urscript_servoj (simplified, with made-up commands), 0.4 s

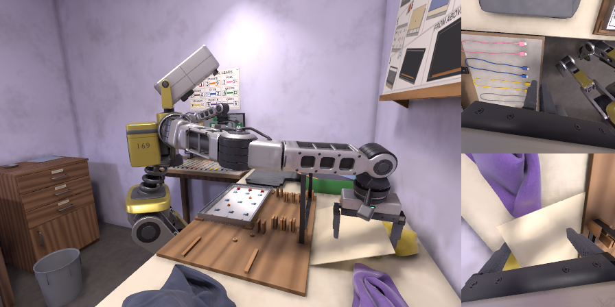R joints 75 73 -78 51 -80 82 -73, 436 -599 79, 14 16 -98, -75 66 1, 110. L joints 85 68 -69 124 98 -105 6, 350 270 194, 0 1 -100, -78 -63 0, 7. Torso joints 356. Base. Camera -22 -971 401, 31 93 -20, 95 -32 -4
right: servoj([1.3037, 1.2825, -1.3557, 0.8864, -1.3955, 1.4313, -1.2705])
right: rq_move(0)
left: servoj([1.4898, 1.1791, -1.2038, 2.1565, 1.7073, -1.8359, 0.1024])
left: rq_move(238)
set_torso([0.356])
set_base([0.000, 0.000, 0.0000])

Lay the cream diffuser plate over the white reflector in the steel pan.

right: servoj([1.3352, 1.3418, -1.3436, 0.9939, -1.4120, 1.4828, -1.2080])
left: servoj([1.4904, 1.1795, -1.2034, 2.1574, 1.7079, -1.8363, 0.1031])
left: rq_move(235)
set_base([0.000, 0.000, -0.0004])
